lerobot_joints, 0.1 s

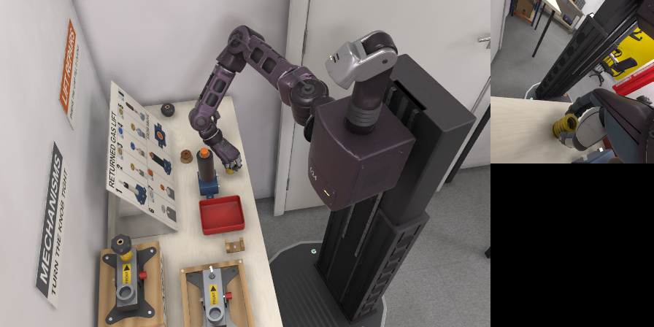R joints 77 88 -124 104 117 -62 -128, 213 -358 37, 0 0 -100, -57 82 0, 24, tips 13 20 104, 20 56 106, 5 57 105, -8 34 52, -17 33 47. Torso joints 679. Base. Camera 541 494 1190, -25 -57 -78, -91 42 -1
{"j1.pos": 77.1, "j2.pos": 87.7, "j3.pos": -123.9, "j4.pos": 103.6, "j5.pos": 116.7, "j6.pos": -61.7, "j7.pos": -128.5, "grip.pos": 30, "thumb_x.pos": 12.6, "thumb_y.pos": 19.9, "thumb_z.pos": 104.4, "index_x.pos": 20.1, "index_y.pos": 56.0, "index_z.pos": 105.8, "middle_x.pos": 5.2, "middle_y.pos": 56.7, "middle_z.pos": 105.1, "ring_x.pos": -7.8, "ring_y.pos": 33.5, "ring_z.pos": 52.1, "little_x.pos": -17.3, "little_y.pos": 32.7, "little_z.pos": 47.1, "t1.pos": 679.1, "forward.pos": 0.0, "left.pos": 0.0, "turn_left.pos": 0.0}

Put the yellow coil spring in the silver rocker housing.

{"j1.pos": 79.1, "j2.pos": 91.7, "j3.pos": -121.2, "j4.pos": 108.1, "j5.pos": 114.7, "j6.pos": -65.3, "j7.pos": -124.3, "grip.pos": 11, "thumb_x.pos": 13.5, "thumb_y.pos": 30.3, "thumb_z.pos": 101.9, "index_x.pos": 19.1, "index_y.pos": 49.1, "index_z.pos": 103.7, "middle_x.pos": 5.1, "middle_y.pos": 52.1, "middle_z.pos": 103.6, "ring_x.pos": -7.9, "ring_y.pos": 33.5, "ring_z.pos": 50.7, "little_x.pos": -16.8, "little_y.pos": 32.7, "little_z.pos": 45.1, "t1.pos": 679.2, "forward.pos": 0.0, "left.pos": 0.0, "turn_left.pos": 0.0}
